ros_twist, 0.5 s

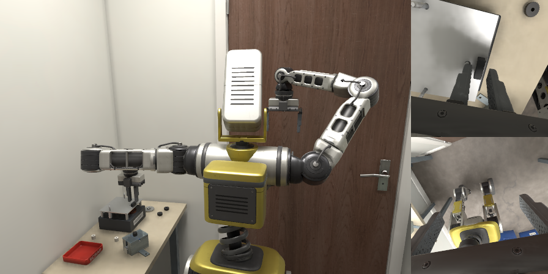R 322 -114 465, 0 0 -100, 0 -100 0, 110. L 232 539 129, 0 0 -100, 5 -100 0, 23. Base. Camera -868 -159 707, 93 29 -23, 29 -96 -2

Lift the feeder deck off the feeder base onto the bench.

right_twist: {linear: {x: 0.000, y: 0.000, z: 0.000}, angular: {x: 0.00, y: 0.00, z: 0.00}}
right_gripper: {position: 0.110}
left_twist: {linear: {x: 0.000, y: -0.001, z: -0.030}, angular: {x: 0.02, y: 0.00, z: 0.00}}
left_gripper: {position: 0.023}
cmd_vel: {linear: {x: 0.000, y: 0.000}, angular: {z: 0.000}}
